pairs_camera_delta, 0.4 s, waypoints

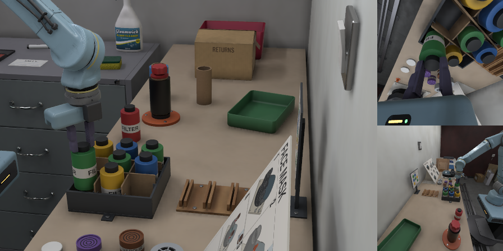R -206 32 1136, 2 91 41, 77 -28 57, 26. Camera 643, -1 -91 -41

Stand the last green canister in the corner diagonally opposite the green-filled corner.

position x=+1 y=+38 z=+17 rotation rx=+0.0 ry=+0.0 rz=+0.0 grip=-26
